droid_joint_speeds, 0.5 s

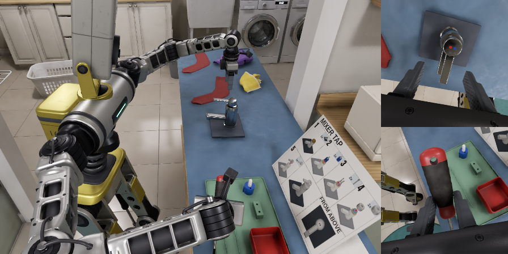R joints 102 66 -98 96 -45 70 -67, 448 -211 274, 1 71 -71, 100 0 1, 29. L joints 72 74 -55 85 83 -107 21, 421 486 242, 0 0 -100, 23 -97 0, 62. Torso joints 452. Base. Camera 456 -671 882, -14 77 -62, 98 18 0

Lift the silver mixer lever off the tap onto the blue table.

[0.00, 0.00, 0.00, 0.00, 0.00, 0.00, 0.00, 1.00, -0.10, -0.10, -0.04, -0.14, -0.07, 0.16, -0.05, 0.43, 0.000, 0.000, 0.000, 0.000]
